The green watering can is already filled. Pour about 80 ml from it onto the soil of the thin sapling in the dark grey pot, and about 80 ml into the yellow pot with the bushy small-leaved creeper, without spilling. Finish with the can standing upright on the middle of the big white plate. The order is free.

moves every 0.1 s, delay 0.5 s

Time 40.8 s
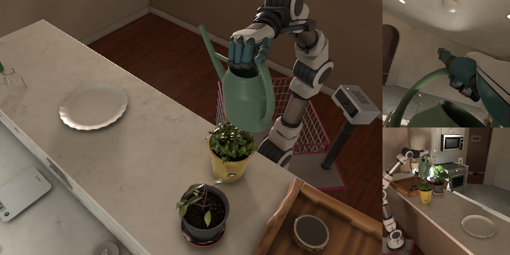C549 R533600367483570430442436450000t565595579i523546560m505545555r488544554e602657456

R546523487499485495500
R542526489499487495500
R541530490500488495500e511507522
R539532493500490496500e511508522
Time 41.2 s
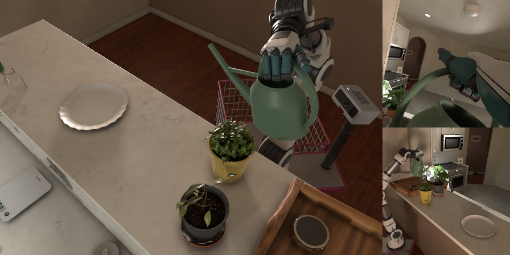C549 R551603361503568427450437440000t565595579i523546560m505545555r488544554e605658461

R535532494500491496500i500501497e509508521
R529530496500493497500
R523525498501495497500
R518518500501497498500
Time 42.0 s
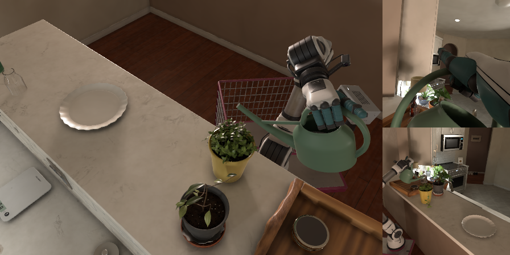C549 R582628353532563429463439430000t565595579i522545559m505545555r488544554e613665480

Rm500501497
Rr500501498
hold
hold
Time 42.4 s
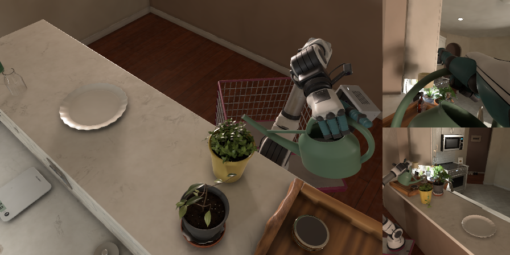C549 R585632352533563430464440429000t565595579i522545559m505545555r488544554e613666482

R500498502
hold
hold
R501498501
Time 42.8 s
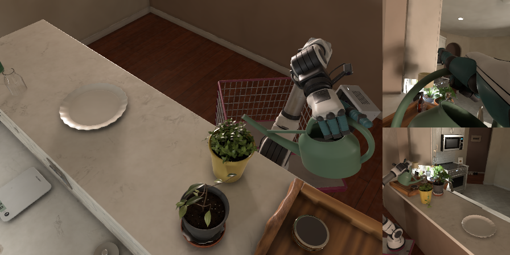C549 R585632352533563430464440429000t565595579i522545559m505545555r488544554e613666482

R501498498
R501497494
R500494491500500497500
R499491492498500494500
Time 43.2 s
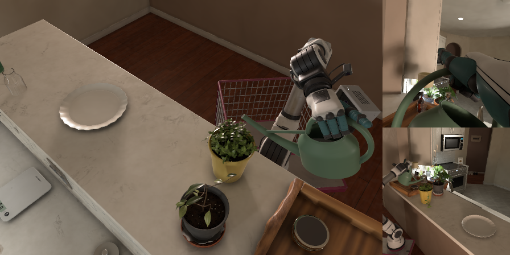C549 R585632352533563430464440429000t565595579i522545559m505545555r488544553e613666482

R496487494496500491500
R494484498494500489500
R490484502494500487500
R489485507494501487500
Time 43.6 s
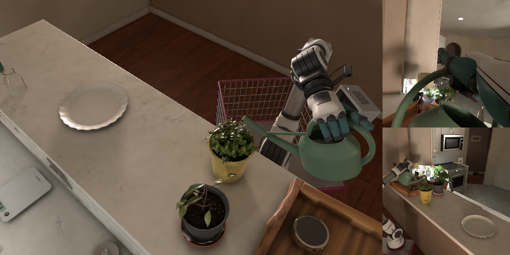C549 R585631349535561429462440429000t565595579i522545559m505545555r488544553e612665480

R489487508494500488500
R491489508495500490500
R494493505r500501498
R499496503
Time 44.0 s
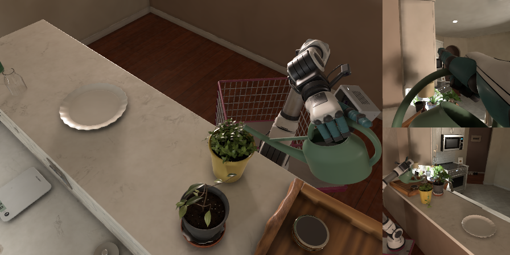C549 R582626347543550425454441434000t565595579i522545559m505545555r488544553e609664479

hold
hold
hold
R501498502500500499500
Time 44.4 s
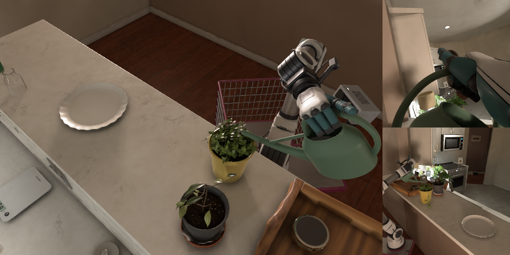C549 R578622350548539422446443438000t565595579i522545559m505545555r488544553e607664481

R502498502
hold
hold
hold
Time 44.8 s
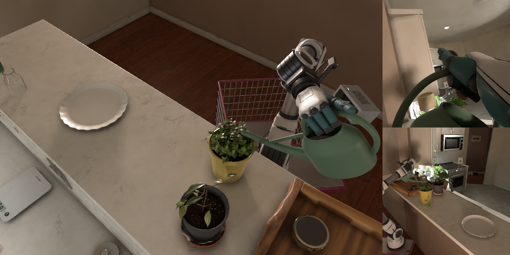C549 R579622349548539422446443438000t565595579i522544559m505545555r488544553e607664481

hold
hold
hold
hold
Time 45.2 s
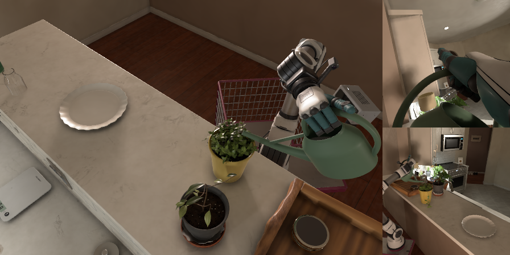C549 R579622349549538421446443439000t565595579i522544559m505545555r488543553e607664482

hold
hold
hold
hold
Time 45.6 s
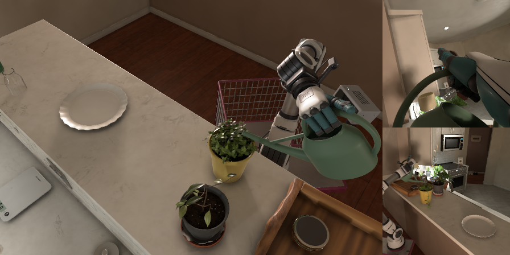C549 R579622349548538421446443439000t565595579i522544559m505545555r488543553e607664482

hold
hold
hold
hold
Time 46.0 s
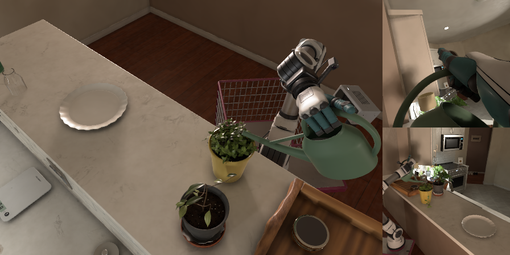C549 R579622349548538421446443439000t565595579i522544559m505545555r488543553e607664482

hold
hold
hold
hold
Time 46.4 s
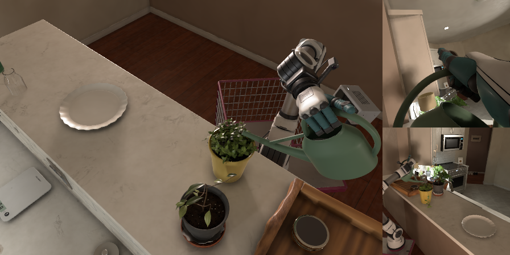C549 R579622349548538421446443439000t565595579i522544559m505545555r488543553e607664482

hold
hold
hold
hold
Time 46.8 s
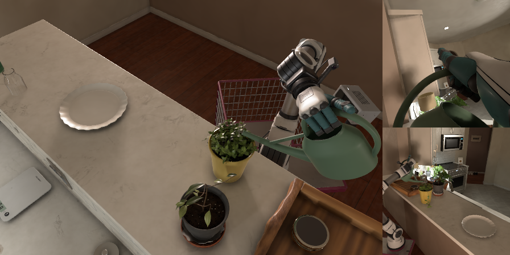C549 R579622349549538421446443439000t565595579i522544559m505545555r488543553e607664482

hold
hold
hold
hold
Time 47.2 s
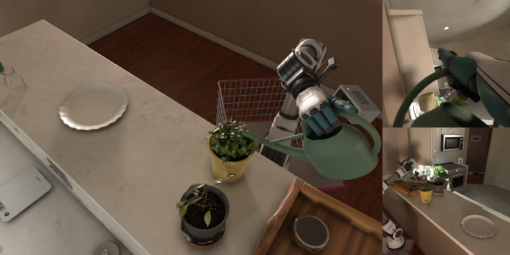C549 R579622349549538421446443439000t565595579i522544559m505545555r488543553e607664482

hold
hold
hold
hold
